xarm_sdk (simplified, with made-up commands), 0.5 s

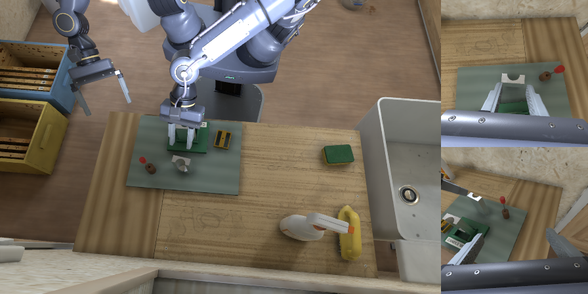R 496 -239 986, 60 44 -67, 59 -81 0, 110. L 542 -4 956, 54 1 -84, 2 -100 0, 41. Base. Camera 791 171 1647, -36 -8 -93, -25 97 1
right.set_servo_cartesian([495.6, -238.6, 985.8, -179.9, -48.1, 35.9])
right.set_gripper_position(850)
left.set_servo_cartesian([542.2, -4.3, 956.0, 179.9, -32.5, 1.2])
left.set_gripper_position(315)
base.move(0.0, 0.0, 0.0)

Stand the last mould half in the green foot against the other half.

right.set_servo_cartesian([495.6, -238.5, 985.8, -179.9, -48.0, 36.0])
left.set_servo_cartesian([549.7, -1.4, 921.0, 180.0, -29.9, 1.4])
left.set_gripper_position(616)
base.move(0.0, 0.1, 0.0)
